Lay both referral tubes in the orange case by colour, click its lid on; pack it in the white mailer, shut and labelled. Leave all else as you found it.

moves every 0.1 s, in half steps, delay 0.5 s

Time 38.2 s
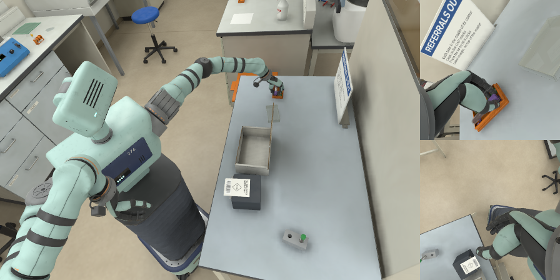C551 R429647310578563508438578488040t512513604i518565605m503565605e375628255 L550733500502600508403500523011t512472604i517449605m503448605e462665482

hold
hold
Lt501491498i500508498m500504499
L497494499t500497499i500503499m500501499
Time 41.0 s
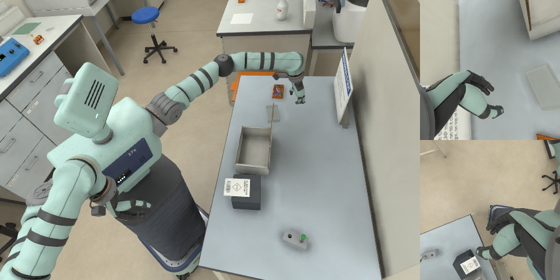C551 R429647310578563508438578488040t512513604i518565605m503565605e376628255 L565709462497589546458457580036t513485604i517437605m503436605e486653464

L500474439517532504500
L497474438518530503500
L496474437518530503500
L496474437518532503500
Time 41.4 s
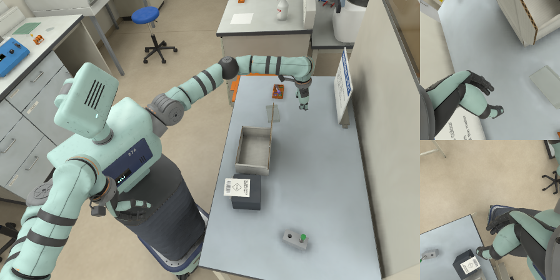C551 R429647310578563508438578488040t512513604i518565605m503565605e376628255 L567704450507583556481446582036t512485604i517437605m503436605e490653459

L495474435518532503500
L491476433518530503500
L490476434521528504500
L488476432521528504500
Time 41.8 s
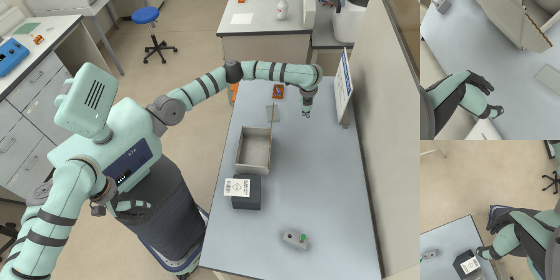C551 R429647310578563508438578488040t512513604i518565605m503565605e376628255 L568698434521574564505433574036t512485604i517436605m503436605e496654451

L486478431521530504500
L483480431521530504500
L483480431521528504500
L480482430522528505500
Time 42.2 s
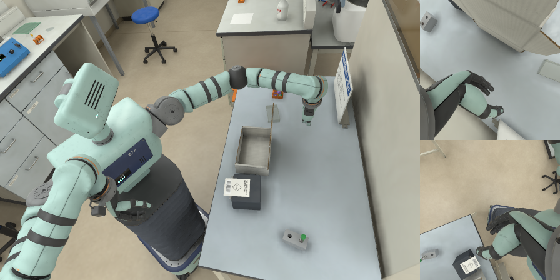C551 R429647310578563508438578488040t512513604i518565605m503565605e376628255 L567694421534565568521425562036t512485604i517436605m503436605e499655445

L479486431522528505500
L477486432522528505500
L475488433522528505500e511480446
L476490435522528505500e510472444
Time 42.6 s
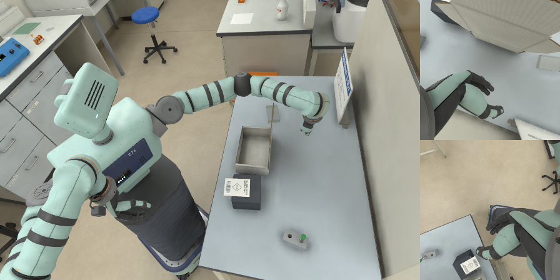C551 R429647310578563508438578488040t512513604i518565605m503565605e376628255 L565689406548555569535417543036t512485604i517436605m503436605e504656436

L476492438521528508500e507474446
L474496439521528508500e506476442
L473498441522526505500e503476444
L471500442522526505500e500480443
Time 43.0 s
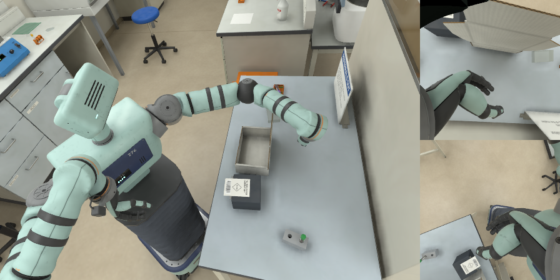C551 R429647310578563508438578488040t512513604i518565605m503565605e376628255 L562687390560545565545413519036t512485604i517436605m503436605e507656425

L473502444522528505500e498480443
L475504448522528505500e496484444
L474506450523528507500e494488445
L474508450523528507500e491488444
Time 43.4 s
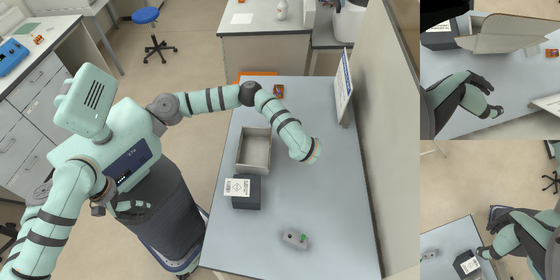C551 R429647310578563508438578488040t512513604i518565605m503565605e376628255 L557686376572538558551414493036t512485604i517436605m503436605e508649413

L475510452522528505500e490488445
L474512455521528504500e490500450
L475514456523528502500e489508452
L478512457523528502500e487506452
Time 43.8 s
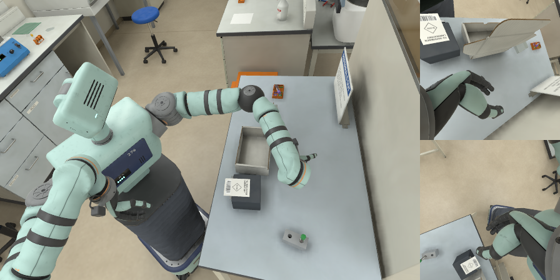C551 R429648310578563508438578488040t512513604i518565605m503565605e376627255 L552687364582531548550420467036t512485604i517436605m503436605e508644402

L478516460523528502500e487510456
L479518462523528502500
L479520462523528502500e487518461
L481518462522528501500e486514462
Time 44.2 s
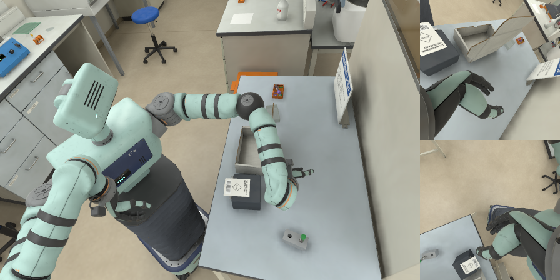C551 R429647310578563508438578488040t512513604i518565605m503565605e376628255 L547690352590527535543429444036t512485604i517436605m503436605e506642391

L481520465522528498500
L481522465522528498500
L482524467522530498500e487524471
L484524467521530496500e486520473
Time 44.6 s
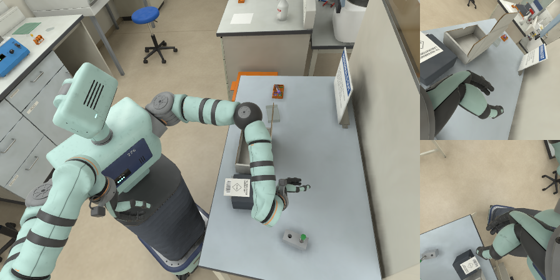C551 R429647310578563508439578488040t512513604i518565605m503565605e376628255 L543694343595524519530442424036t512485604i517436605m503436605e503644382

L484524467522528494500
L484526467521528492500
L486528469521530492500
L486530469521530492500
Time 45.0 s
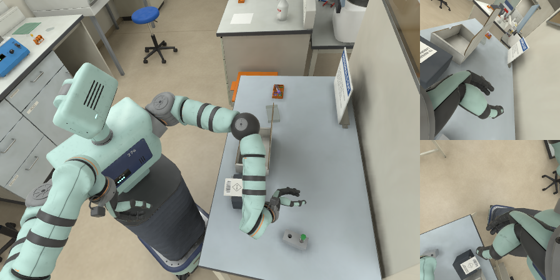C551 R429647310578563508439578488040t512513604i518565605m503565605e376628255 L540700334598521502511457411036t512485604i517436605m503436605e500647374

L487530471520528490500
L487530471519528488500
L487530471518528487500
L489528474515526486500
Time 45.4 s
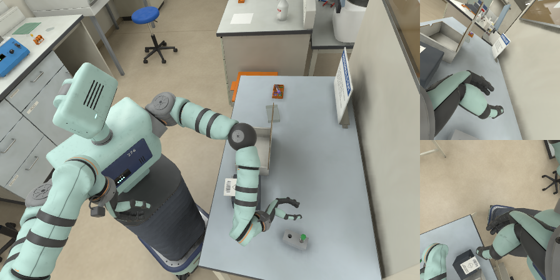C551 R429647310578563508439578488040t512513604i518565605m503565605e376628255 L536706325597517483488473405036t512485604i517436605m503436605e497653369

L490522480512522488500
L492516486507516493500
L497504495505508497500
L498498501502502499500
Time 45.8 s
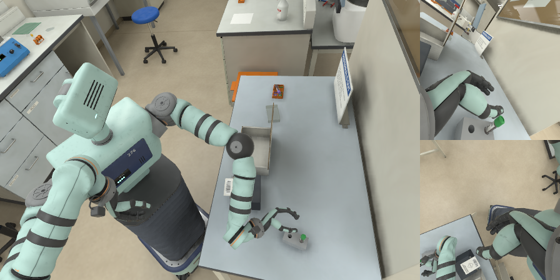C551 R429647310578563508439578488040t512513604i518565605m503565605e376628255 L534713317593514465466489406036t512485604i517436605m503436605e495661366

hold
L497498502
L500498500t500497500i501503500m500502500
L514500496t500495500i501505500m500505500
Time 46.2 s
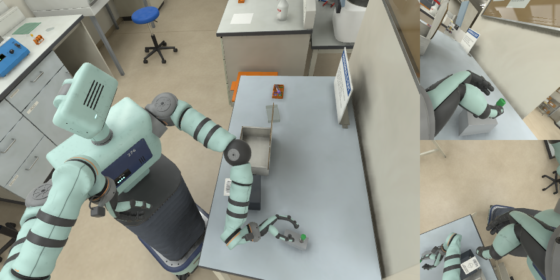C551 R429647310578563508439578488040t512513604i518565605m503565605e376628255 L532718313588510453453500412036t512485604i517436605m503436605e492667364

L525502491t500495500i500505500
L526500489t500495500i500505500m500505500
L523498491498500501500t500496500i500505500m500505500
L513498494t500496500i500506500m500505500
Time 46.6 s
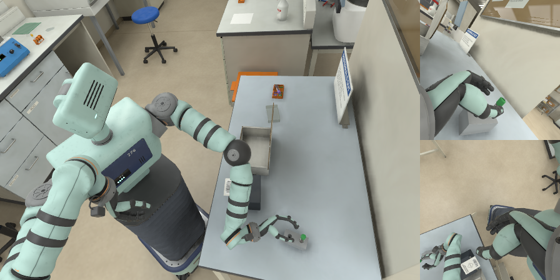C551 R429647310578563508439578488040t512513604i518565605m503565605e376628255 L532718312588510453453500412036t512485604i517437605m503436605e492668364

Lt500496500i500506500m500505500
Lt500496500i500506500m500505500
Lt500496500i500506500m500505500
Lt500495500i500506500m500505500
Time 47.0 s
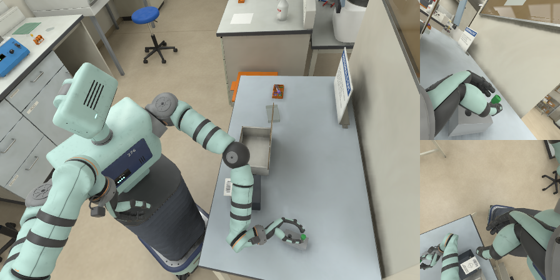C551 R429647310578563508439578488040t512513604i518565605m503565605e376628255 L538719310588510453453500412025t513479605i518442605m503442605e491669363

Lt500500499i500501500m500505500
Lt500495498i500503498m500501499
Lt501491498i499505498
Lt501490498
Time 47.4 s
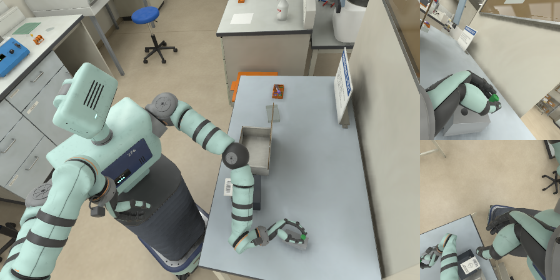C551 R429647310578562508439578488040t512513604i518565605m503565605e376628255 L539720309588510453453500412014t513475605i518449606m503448605e490669363

Lt501492498m500501499
Lm500502499
Li500506498
hold
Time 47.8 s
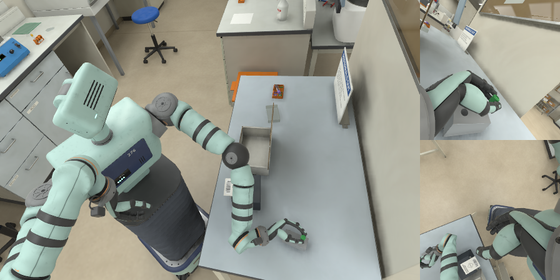C551 R429647310578563508439578488040t512513604i518565605m503565605e376628255 L539720309588510453453500412013t513476604i518451605m503450605e490669363

hold
hold
L498496504
L499496506
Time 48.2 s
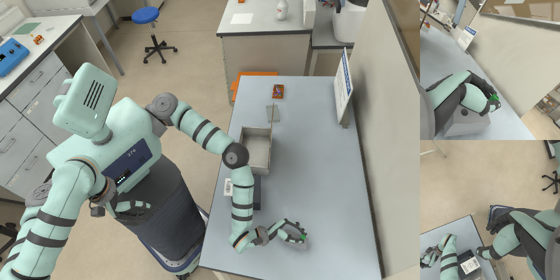C551 R429647310578563508439578488040t512513604i518565605m503565605e376628255 L539719309588510453453500412012t513474604i517450606m503449605e490669363

hold
hold
L499498503
hold
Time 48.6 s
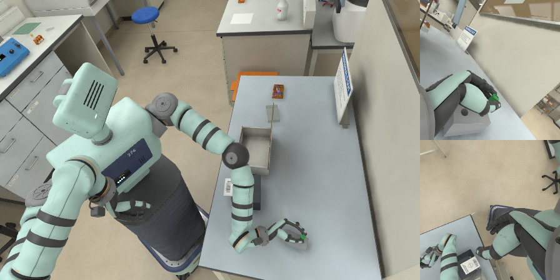C551 R429647310578562508439578488040t512513604i518565605m503565605e376628255 L539719309588510453453500412012t513474604i518451606m503449605e490669363

Lt500495499i500504499
Lt500498500i500501500m500501500
Lt500501500i500499500m500499500
Lt500501500i500499500m500498500
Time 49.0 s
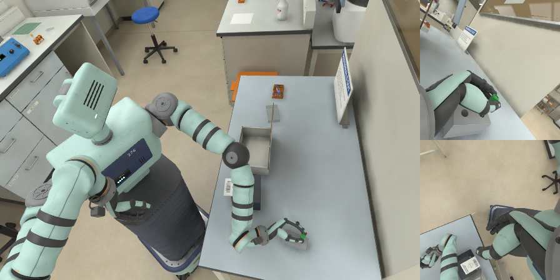C551 R429647310578563508439578488040t512513604i518565605m503565605e376628255 L539719310588510453453499412012t513474604i518451606m503449605e491669363

Lt500502500i500498500m500497500
Lt500502500i500498500m500497500
Lt500504500i500496500m500496500
Lt500502500i500494500
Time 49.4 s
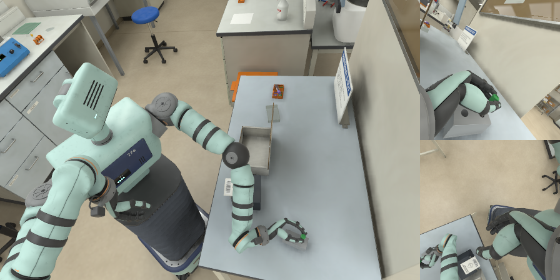C551 R429647310578562508439578488040t512513604i518565605m503565605e376628255 L539720310588510453453500412013t513475605i518450606m503449605e490669363

Li500495499
hold
hold
hold
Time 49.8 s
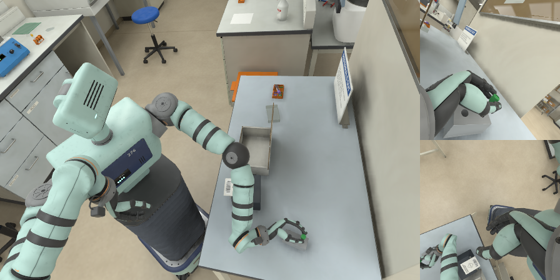C551 R429647310578563508439578488040t512513604i518565605m503565605e376628255 L539720310588510453453500412018t513477605i518448606m503446605e490669363

hold
hold
hold
hold
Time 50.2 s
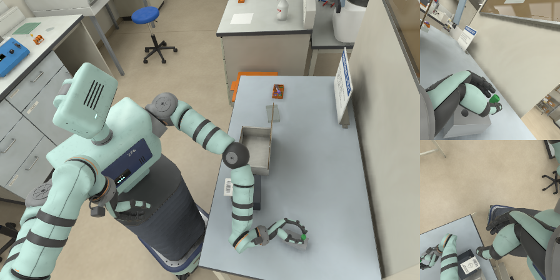C551 R429647310578562508439578488040t512513604i518565605m503565605e376628255 L539720310588510453453500412023t513479605i518443605m503443605e490669363

hold
hold
hold
hold
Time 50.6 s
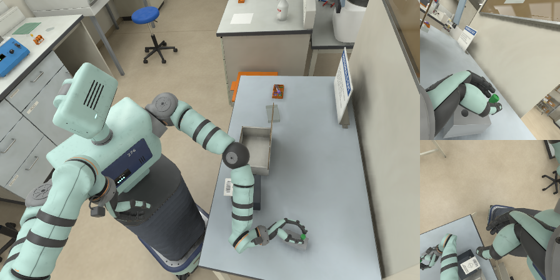C551 R429647310578563508439578488040t512513604i518565605m503565605e376628255 L539720310588510453453500412023t513479605i518442605m503443605e490669363

hold
L496496500t500497500i500501500m500501500
L493494500t500494500i500504500m500504500
hold
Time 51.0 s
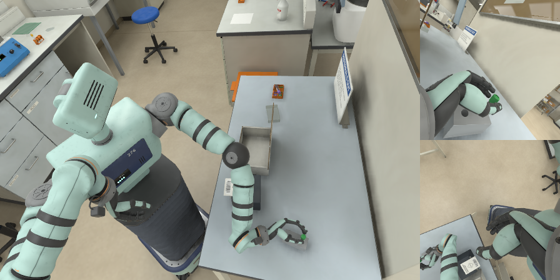C551 R429647310578563508439578488040t512513604i518565605m503565605e376628255 L539720310588510453453500412023t513479605i518442605m503443605e490669363

Lt500495500i500504500m500505500
Lt500495500i500504500m500505500
Lt500495500i500504500
Lt500500499i500504500m501499500
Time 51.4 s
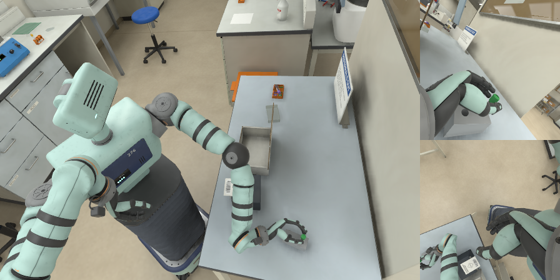C551 R429647310578563508439578488040t512513604i518565605m503565605e376628255 L538719309588510453453500412020t513477605i518443605m503444605e490669363

Lt500496498i500501499m501501499
Lt500492498i499503499m501503499
Lt501490498
Lt501492498
